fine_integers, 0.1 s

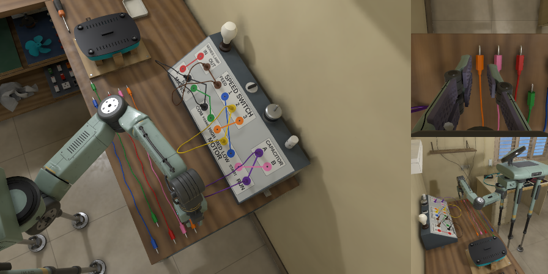R 627 -228 79, 0 -24 -97, -100 1 0, 21. Base. Camera 531 -303 1008, 26 31 -91, 88 -46 10
62700,-22797,7863,20815,-21030,2607,2102,0,0,0

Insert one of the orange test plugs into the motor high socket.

62701,-22797,7663,20844,-20986,2609,2103,-5,-1,0
